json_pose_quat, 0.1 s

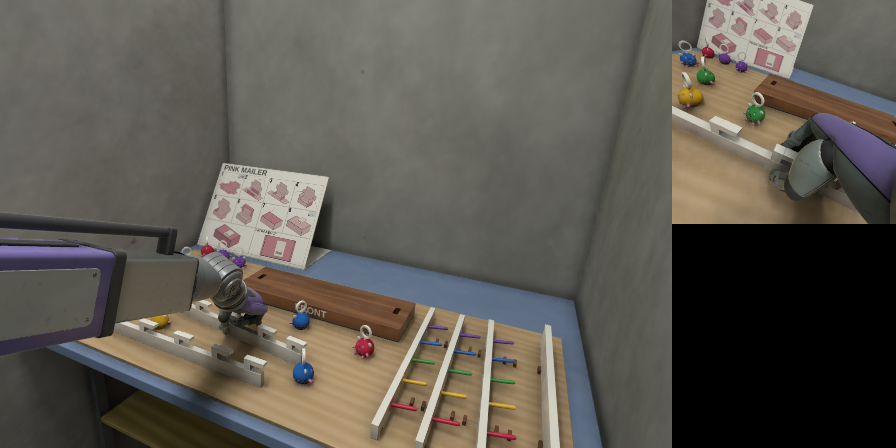R 725 145 33, 2 37 -93, 100 -5 1, 16, tips 15 31 122, 24 62 123, 6 63 123, -9 32 78, -18 32 71. Base. Camera 145 -411 515, 84 45 -30, 49 -87 4
{"arm": {"position": [0.725, 0.145, 0.033], "rotation": [0.127, -0.712, -0.677, -0.138], "gripper": 0.016, "thumb": [0.015, 0.031, 0.122], "index": [0.024, 0.062, 0.123], "middle": [0.006, 0.063, 0.123], "ring": [-0.009, 0.032, 0.078], "little": [-0.018, 0.032, 0.071]}, "base": [0.000, 0.000, 0.000]}

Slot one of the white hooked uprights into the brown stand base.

{"arm": {"gripper": 0.008, "thumb": [0.015, 0.036, 0.122], "index": [0.024, 0.059, 0.122], "middle": [0.006, 0.058, 0.123], "ring": [-0.008, 0.032, 0.078]}}
